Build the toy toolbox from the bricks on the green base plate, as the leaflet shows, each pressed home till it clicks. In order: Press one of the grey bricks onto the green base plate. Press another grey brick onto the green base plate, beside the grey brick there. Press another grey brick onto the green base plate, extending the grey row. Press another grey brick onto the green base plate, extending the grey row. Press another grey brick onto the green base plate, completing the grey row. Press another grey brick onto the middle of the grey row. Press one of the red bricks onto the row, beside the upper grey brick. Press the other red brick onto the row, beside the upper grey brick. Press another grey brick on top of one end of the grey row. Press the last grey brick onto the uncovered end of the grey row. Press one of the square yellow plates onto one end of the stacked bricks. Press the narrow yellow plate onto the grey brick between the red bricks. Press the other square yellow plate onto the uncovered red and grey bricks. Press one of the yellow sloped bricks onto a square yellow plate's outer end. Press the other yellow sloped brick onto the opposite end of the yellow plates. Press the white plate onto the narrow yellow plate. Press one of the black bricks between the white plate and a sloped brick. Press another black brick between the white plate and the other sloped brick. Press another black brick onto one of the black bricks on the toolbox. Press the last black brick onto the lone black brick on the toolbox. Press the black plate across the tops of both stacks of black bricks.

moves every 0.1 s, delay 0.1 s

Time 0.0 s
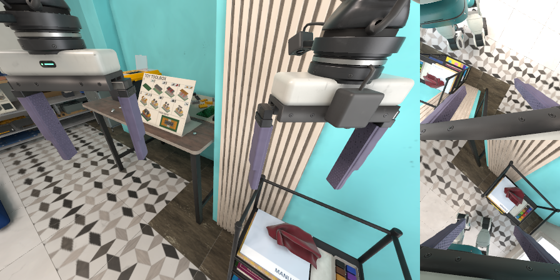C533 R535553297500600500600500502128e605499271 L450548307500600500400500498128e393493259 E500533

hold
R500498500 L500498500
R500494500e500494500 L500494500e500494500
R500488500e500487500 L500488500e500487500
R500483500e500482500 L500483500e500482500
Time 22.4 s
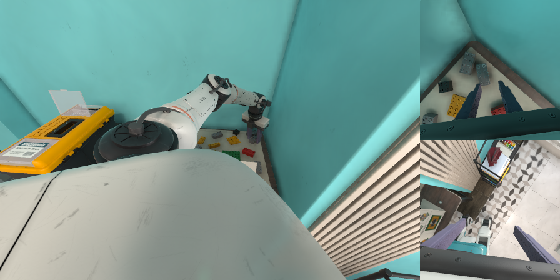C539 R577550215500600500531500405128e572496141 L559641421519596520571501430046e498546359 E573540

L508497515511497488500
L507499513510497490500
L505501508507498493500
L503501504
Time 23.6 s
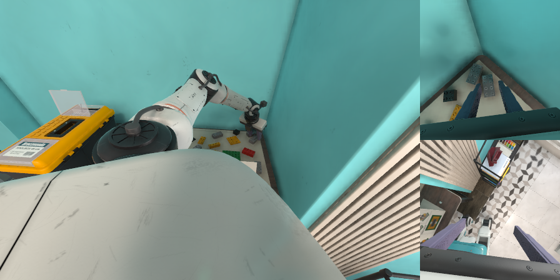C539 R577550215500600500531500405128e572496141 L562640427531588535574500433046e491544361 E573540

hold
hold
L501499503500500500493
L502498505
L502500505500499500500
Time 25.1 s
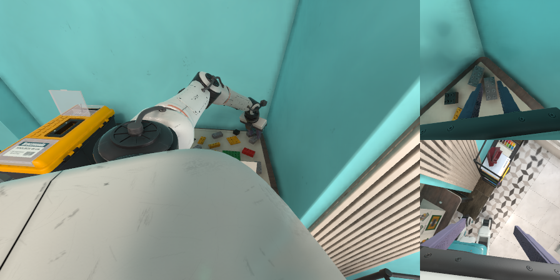C539 R577550215500600500531500405128e572496141 L563642429531588535575500433039e494547360 E573540

L500511500500500500461
L500507500
L501504500
hold
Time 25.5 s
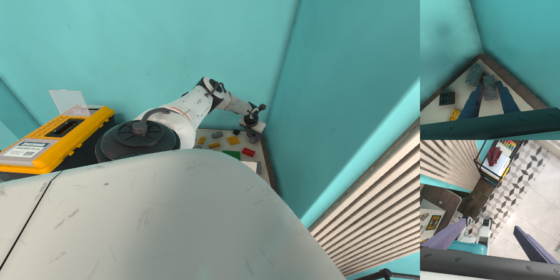C539 R577550215500600500531500405128e572496141 L563646429531588535575500433031e496550359 E573540

hold
hold
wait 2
L496493496500503500500
L489485491500508500500
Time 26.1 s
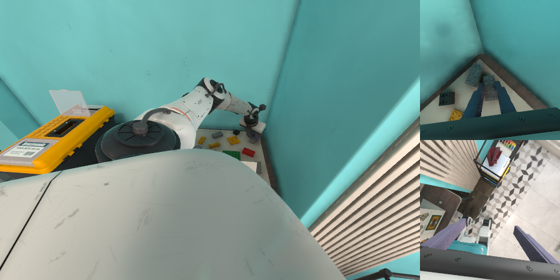C539 R577551215500600500531500405128e572496141 L563646429531588535574500433030e494548360 E573540

L478483482500516500500
L469486472499523500500
L465489468499526499500
L463493467499527499500
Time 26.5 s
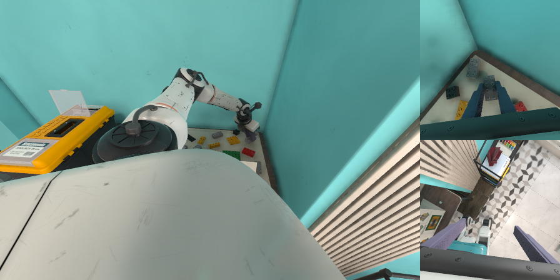C539 R577550215500600500531500405128e572496141 L552639420539588526553501415030e471542362 E573540

L463495466499527500500
L463498466499527500500
L464502467499527500500
L466506469500526500500
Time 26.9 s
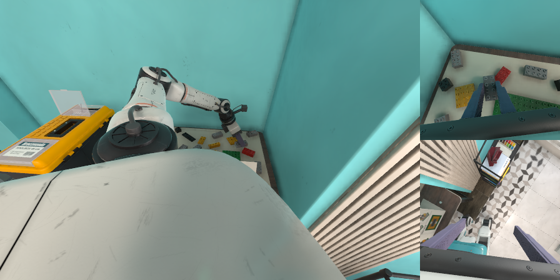C539 R577550215500600500531500405128e572496141 L538637406546588510520500402030e455542359 E573540

L476510478500519500500
L486512488499510501500
L494508495499504501500
hold
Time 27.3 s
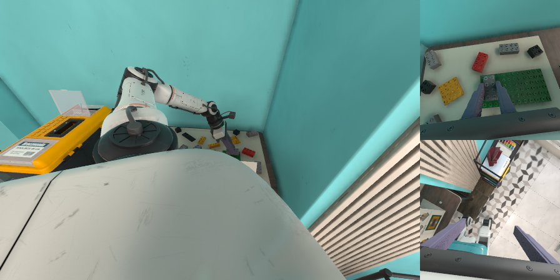C539 R577550215500600500531500405128e572496141 L527642396547588496492500400030e449541356 E573540

L500500500
hold
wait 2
L500502501
L499504502
